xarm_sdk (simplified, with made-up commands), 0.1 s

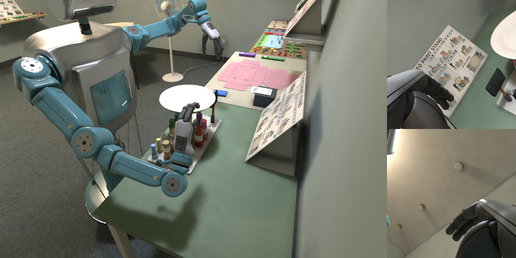R 590 -83 1038, -6 100 6, -5 -6 100, 45, tips 15 17 124, 21 77 125, 4 77 125. L 449 380 1072, 0 0 -100, -95 30 0, 65, tips 16 -6 126, 18 -91 128, 4 -81 124. Base. Camera 849 -593 1419, -36 71 -61, 89 45 -1
right.set_servo_cartesian([590.3, -82.7, 1038.0, 86.7, 3.0, -176.9])
right.set_gripper_position(396)
right.move_thumb(15.1, 17.1, 124.2)
right.move_index(21.1, 76.8, 125.1)
right.move_middle(4.1, 77.0, 125.1)
left.set_servo_cartesian([448.8, 380.4, 1072.5, -180.0, 0.1, -107.4])
left.set_gripper_position(579)
left.move_thumb(16.1, -6.0, 125.6)
left.move_index(17.8, -91.4, 127.9)
left.move_middle(4.0, -81.4, 123.9)
base.move(0.0, 0.0, 0.0)

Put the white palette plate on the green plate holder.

right.set_servo_cartesian([590.3, -82.9, 1038.1, 86.7, 3.0, -176.9])
right.set_gripper_position(397)
right.move_thumb(15.2, 17.0, 124.3)
right.move_index(21.0, 76.8, 125.1)
right.move_middle(4.2, 77.1, 125.1)
left.set_servo_cartesian([448.8, 380.2, 1072.4, -180.0, 0.1, -107.4])
left.set_gripper_position(850)
left.move_thumb(15.1, 11.8, 123.0)
left.move_index(20.8, -105.4, 123.9)
left.move_middle(4.6, -105.3, 125.3)
base.move(-0.3, 0.0, 0.0)
